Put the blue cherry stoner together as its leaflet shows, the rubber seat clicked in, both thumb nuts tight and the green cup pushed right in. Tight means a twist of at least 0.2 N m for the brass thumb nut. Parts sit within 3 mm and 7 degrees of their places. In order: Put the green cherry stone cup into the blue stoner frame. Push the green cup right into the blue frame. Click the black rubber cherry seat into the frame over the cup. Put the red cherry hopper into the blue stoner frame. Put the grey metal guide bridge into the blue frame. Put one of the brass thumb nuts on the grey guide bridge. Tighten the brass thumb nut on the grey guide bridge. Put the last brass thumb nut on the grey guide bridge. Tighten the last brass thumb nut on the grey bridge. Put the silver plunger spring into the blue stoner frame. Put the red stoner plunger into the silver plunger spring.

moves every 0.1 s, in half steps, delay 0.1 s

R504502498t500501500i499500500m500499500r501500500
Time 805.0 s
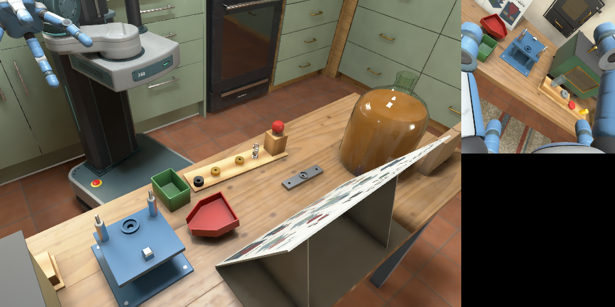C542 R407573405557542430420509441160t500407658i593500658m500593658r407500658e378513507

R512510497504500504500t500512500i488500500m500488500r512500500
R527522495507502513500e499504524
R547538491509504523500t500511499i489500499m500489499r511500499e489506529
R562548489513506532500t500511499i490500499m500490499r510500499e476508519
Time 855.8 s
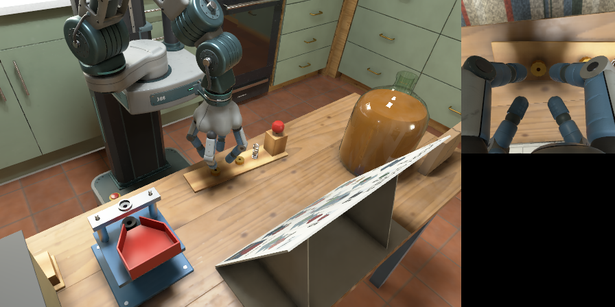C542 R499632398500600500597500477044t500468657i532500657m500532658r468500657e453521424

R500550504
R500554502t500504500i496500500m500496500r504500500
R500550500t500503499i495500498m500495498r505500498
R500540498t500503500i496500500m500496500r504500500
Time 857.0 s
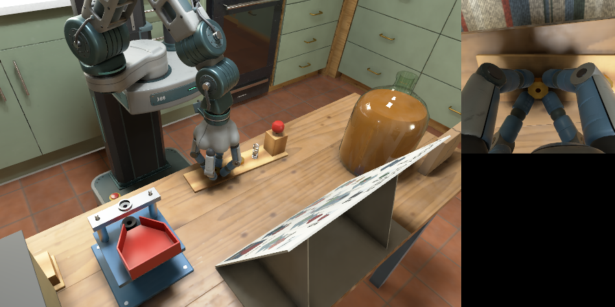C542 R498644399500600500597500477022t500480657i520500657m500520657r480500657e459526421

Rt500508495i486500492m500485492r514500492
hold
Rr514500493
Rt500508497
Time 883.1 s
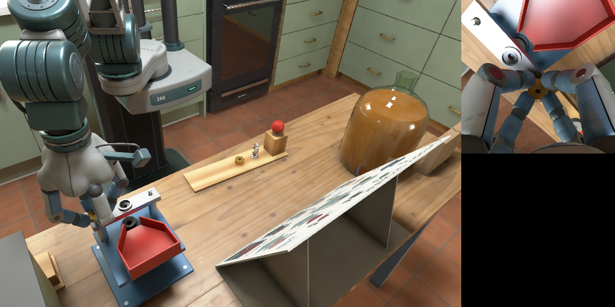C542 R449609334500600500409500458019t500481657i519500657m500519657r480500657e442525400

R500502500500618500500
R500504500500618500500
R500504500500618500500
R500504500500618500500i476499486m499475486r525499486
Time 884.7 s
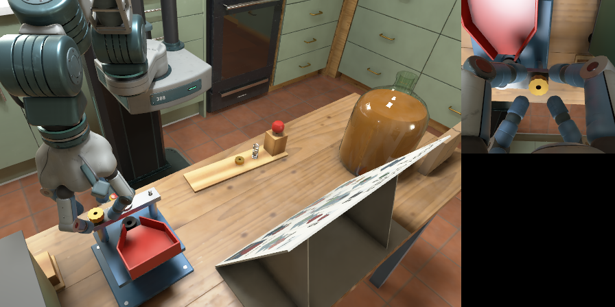C542 R449608334500600500403500477042t500469657i531500657m500530657r469500657e443524400

R500502498500382500500
R500502498500382500500
R502502496500382500500
R502502496500384500500
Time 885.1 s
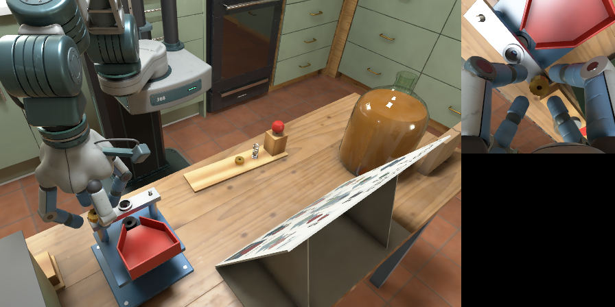C542 R449608334500600500445500417042t500469657i531500657m500530657r469500657e440525401

R500502496502384500500
R502504496502382500500
R502504498500382500500
R500502498500384500500e472494517
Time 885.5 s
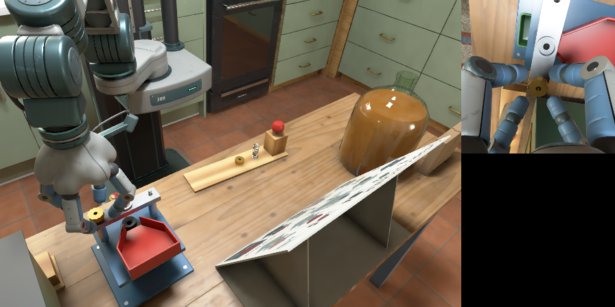C542 R449608334500600500536500407042t500469657i531500657m500530657r469500657e438526400

R500502498500384500500
R500504496500384500500
R502504496500382500500
R502502496500382500500
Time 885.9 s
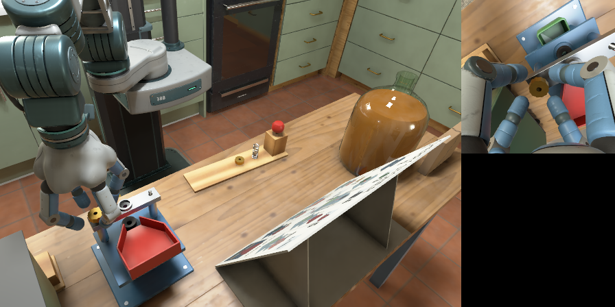C542 R449608334500600500594500466042t500469657i531500657m500530657r469500657e436527400

R500502498500384500500
R502502498500384502500
R502504496500384502500
R502508496500382500500
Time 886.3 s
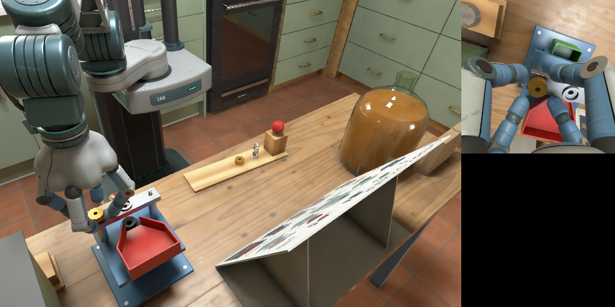C542 R449608334500600500588500548042t500469657i531500657m500530657r469500657e435528400

R500510498500382500500t500511500i489500500m500489500r512500500e476500513
R500508498500382500500
R500508498500384500500t500511500i489500500m500488500r512500500
R502506496500384500500t500505500i496500500m500495500r501500500
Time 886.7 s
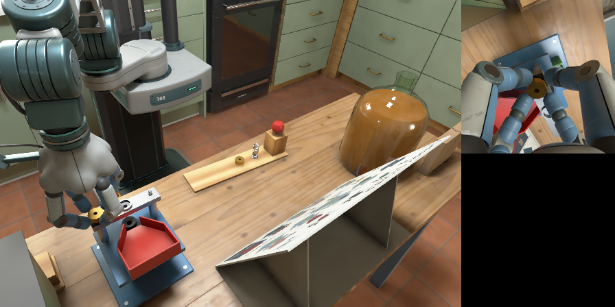C542 R449609334500600500521500598022t500479658i521500657m500521658r479500658e433530400

R502504498500408500500t500499500i496500500m500501500r499500499
R502506498500452500500t500507496i491500495m500489494r513500494
Rt500514492i482500490m500479488r524500488
R502504498t500520490i475500485m500472484r530500483
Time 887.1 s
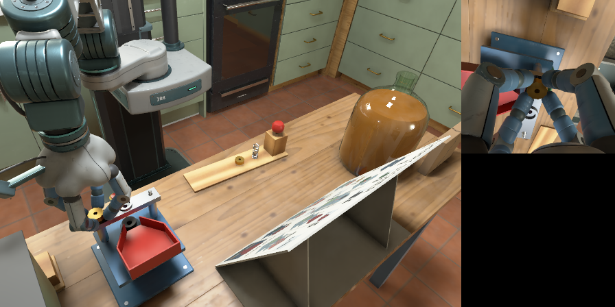C542 R449610334500600500490500599020t500480657i519500657m500519657r480500657e432530400

Rt500517491i477500487m500475486r526500485
R502502498500508500500t500516492i479500488m500477487r524500487
R502502498500546500500t500517491i476500486m500475485r527500485
R502502498502588500500t500519490i473500484m500472483r530500483
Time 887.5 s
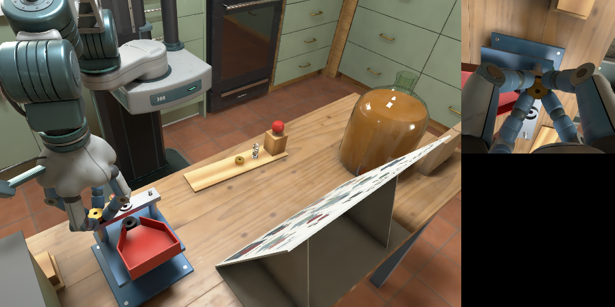C542 R449610334500600500512500599019t500481657i519500656m500519657r480500657e433530400

R502502498502608500500
R500502498500612502500e492486515
R500502498500612502500
R500504498500614500500
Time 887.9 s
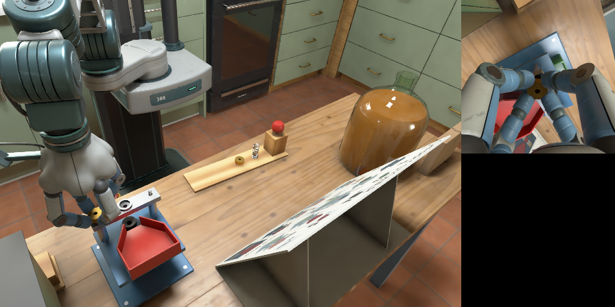C542 R449610334500600500580500560019t500481657i518500656m500519657r480500658e434529400

R500504498500614500500
R500502498500612500500
R498502498502612500500
R498504498502612500500
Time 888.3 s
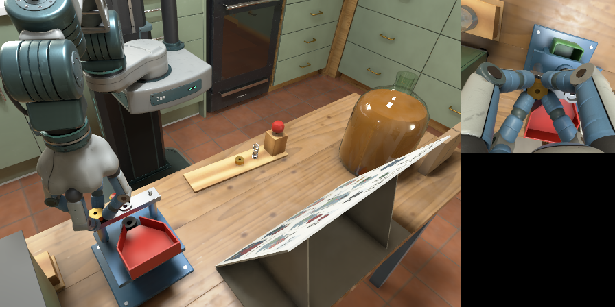C542 R449610334500600500599500483019t500481657i518500656m500519657r480500658e435527400

R498504498502614500500
R498502498500614500500
R498504498500612500500e492488517
R498504498500612500500
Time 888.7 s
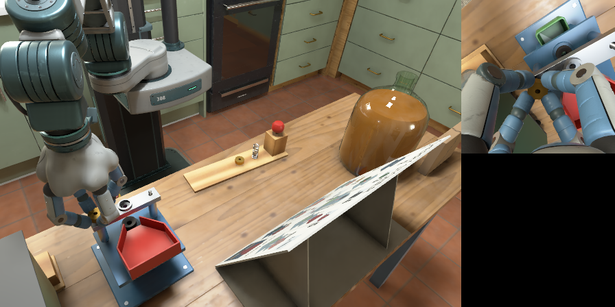C542 R450610334500600499563499422019t500481657i518500656m500519657r480500658e437526400

R498504498502614500500
R498504498502614500500
R498504500500612500500
R498504500500608500500
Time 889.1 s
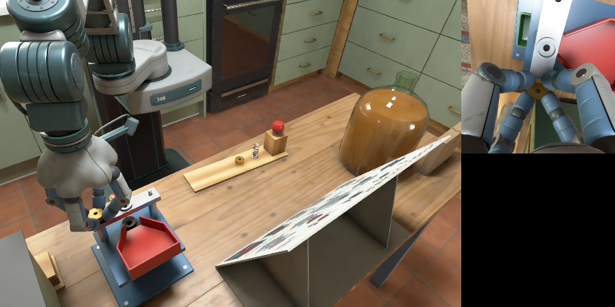C542 R449610334500600499477499403019t500481657i519500657m500519657r481500657e439526400

R498504500500586500500
R500504500502564500500
R500504500502552500500
R500504500500548500500e486488517
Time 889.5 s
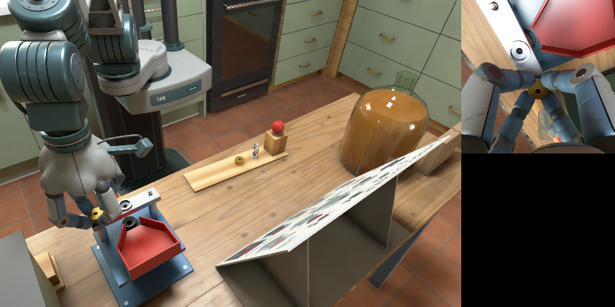C542 R449610334500600500435500424019t500481657i519500657m500519657r481500657e441525400

R500504500500546500500
R500504500500546500500
R500504500500548500500
R500502500500548500500
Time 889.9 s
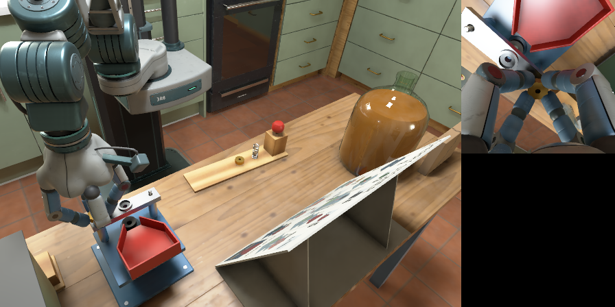C542 R449610334500600499413499451019t500481657i519500657m500519657r481500657e441525400

R500504500502548500500i473500482
R500504500502548500500
R500502500500548500500
R500502500500548500500
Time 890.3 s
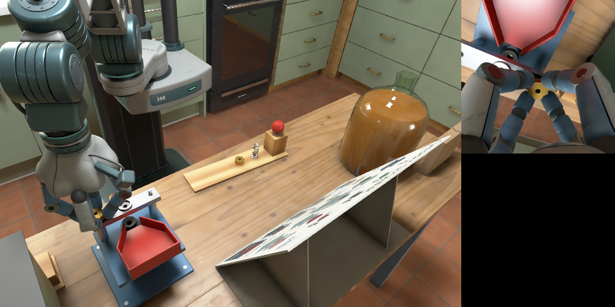C542 R449610334500600500402500479019t500481657i519500656m500519657r481500657e442525400

R500502500500548500500
R500502500500546500500
R500502500500536500500
R500502498500524500500
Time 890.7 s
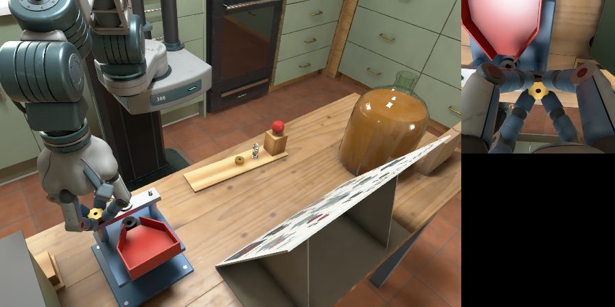C542 R449610334500600500400500509019t500481657i519500657m500519657r482500657e443524400

R502502498500492500500
hold
hold
hold
